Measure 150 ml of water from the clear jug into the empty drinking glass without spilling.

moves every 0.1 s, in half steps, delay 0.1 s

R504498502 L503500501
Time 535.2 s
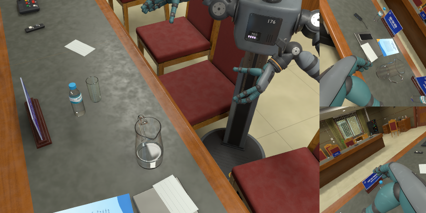C546 R496637499447551432417488555096t515488623i521606624m504606625r487607622l472604602e518616578 L567687461412539525507457590096t515512623i521394624m504394625r487393622l472396602e668690458

Rt500499499i500502499
Rt500492497i500509496m500505498r500503499
Rt498485492i500517490m500512493r500509495l499505497
R501500502t499480487i500522484m500520486r500516490l499511492
Rt500484488i500517487m500515489r500517488l498518484
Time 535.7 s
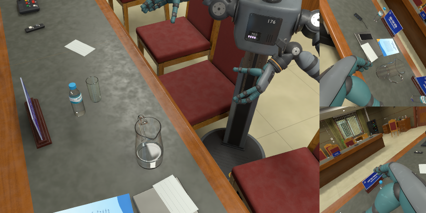C546 R496637499447551432417488555096t515481620i521612622m504611623r487610620l472605602e518616578 L567687461412539525507457590096t515512623i521394624m504394625r487393622l472396602e668690458

Rt499490491i500510490m500510491r500511491l499513487 L502498503
Rt501496495m500506495r500507493
R504498502r500506495l499504495
Ri500500499
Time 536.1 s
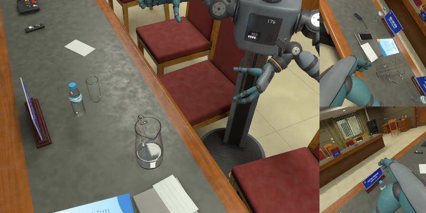C546 R496637499447551432417488555096t514464608i521630608m504628610r487627608l470622587e518616578 L567687461412539525507457590096t515512623i521394624m504394625r487393622l472396602e668690458

R503500501m500501499r500502498
R502504499497500495500l500501499
R502512496494498487500
R503520493491498480500e493510504
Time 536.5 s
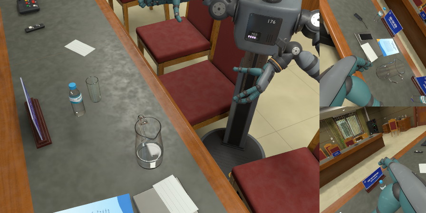C546 R496638499448552432417490555096t515464606i521630607m504630608r487631604l469625583e518617578 L567687461412539525507457590096t515512623i521394624m504394625r487393622l472396602e668690458

R505528489487496470500e495512506
R508534483481496462500e487518506
R511538478477496455500e482524502
R520540472473496446500e481528503
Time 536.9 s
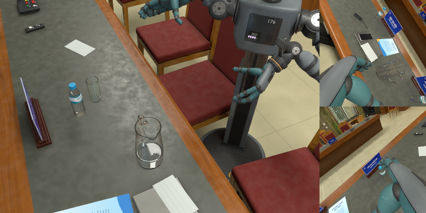C546 R497644496462554425416514553096t515464606i521630607m504630608r487631604l469625583e516620580 L567687461412539525507457590096t515512623i521394624m504394625r487393622l472396602e668690458

R528538466469496436500e478534503
R535534459466498429500e475538502 L503500501
R542526455460500420500e476542497
R547512449458502413500e473548496
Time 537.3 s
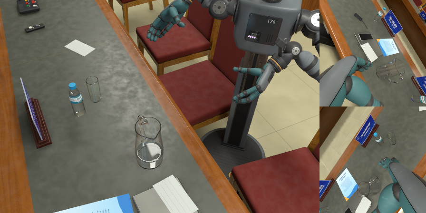C546 R503652487489546412434563541096t515464606i521630607m504630608r487631604l469625583e511628580 L567687461412539525507457590096t515512623i521394624m504394625r487393622l472396602e668690458

R549494445456504404500e473548492
R547476441455508395500e471552486
R540458441455512388500e470558481
R526444442458512381500e472560476
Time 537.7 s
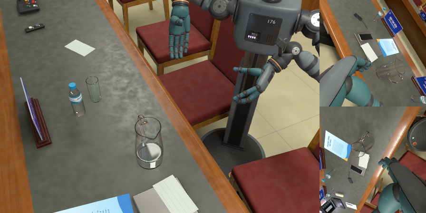C546 R514650473507513401500599513096t515464606i521630607m504631608r487631604l469625583e505638579 L567687461412539525507457590096t515512623i521394624m504394625r487393622l472396602e668690458

R507432442461514374500e473558468
R483428444466516371500e474558462
R461432442472516367500
R440446440478516360500
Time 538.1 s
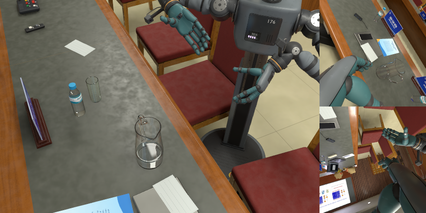C546 R514635460490482402581556481096t515464606i521630607m504631608r487631604l469625583e499651573 L567687461412539525507457590096t515512623i521394624m504394625r487393622l472396602e668690458

R423470436485518360500e483550444 Le500500500
R412498431492518360500e487542441
R412526424499516363500
R421560419507518365500
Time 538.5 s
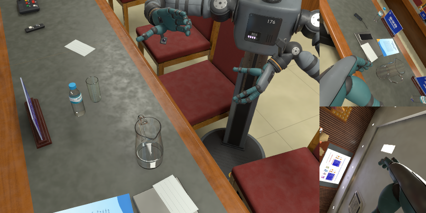C546 R496629446462497407582453468096t515464606i521630607m504631608r487631604l469625583e495662560 L567687461412539525506457590096t515512623i521394624m504394625r487393622l472396602e668690458

R438586416513520370500
R460610416521520377500
R484628424526522386500e508516419
R508638434532526394500e512508422
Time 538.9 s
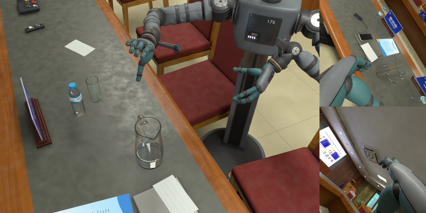C546 R481650427471544415500411454096t515464606i521630607m504631608r487631604l469625583e495668544 L567687461412539525506457590096t515512623i521394624m504394625r487393622l472396602e668690458

R529640446539528404500e517500421
R546636464542530416500e520498426
R552624484545532428500e522492429
R549608501546536442500e523482434
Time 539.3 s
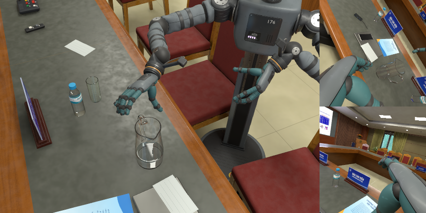C546 R487682415502577436433454442096t515464606i521630607m504631608r487631604l469625583e498668528 L567687461412539525506457590096t515512623i521394624m504394625r487393622l472396602e668690458

R536588514547540459500e526480442
R518568526544542472500e525472447
R501548538540542485500e523470455
R486526543535542495500e522470461
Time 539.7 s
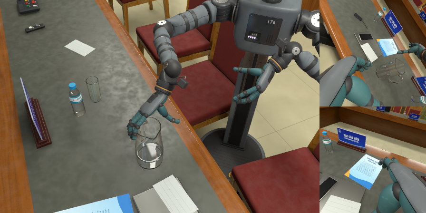C546 R495704418517591462409500459096t515464606i521630607m504631608r487631604l469625583e502664515 L567687461412539525507457590096t515512623i521394624m504394625r487393622l472396602e668690458

R479512543530540501500e521472467
R476502543525538505500e520474472 Le500500500
R479494541521534505500e518476476
R481488537517530508500e517480479
